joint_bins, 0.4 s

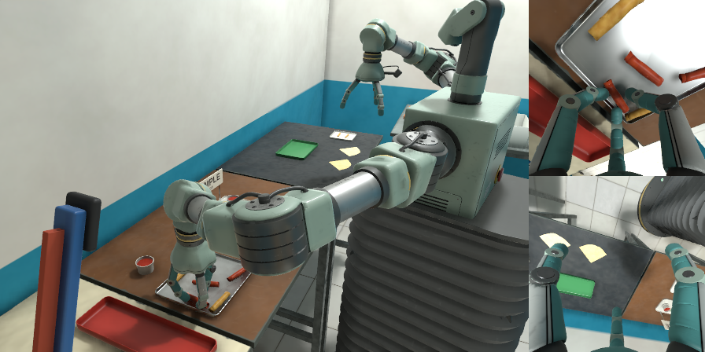R joints 106 63 -77 113 -130 146 86, 398 -336 272, 0 0 -100, 0 100 0, 142, tips 0 -82 147, 71 41 147, -71 41 147. L joints 97 84 -112 106 -120 90 -88, 369 504 23, 0 0 -100, 11 -99 0, 29, tips 0 22 147, 19 -11 147, -20 -11 146. Torso joints 312. Base. Camera -164 933 628, 57 -71 -42, -78 -63 1

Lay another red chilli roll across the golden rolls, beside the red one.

128 128 128 128 128 128 128 255 128 128 128 128 128 128 128 128 128 126 127 127 129 128 125 132 51 128 128 128 128 128 128 128 128 128 128 128 128 128
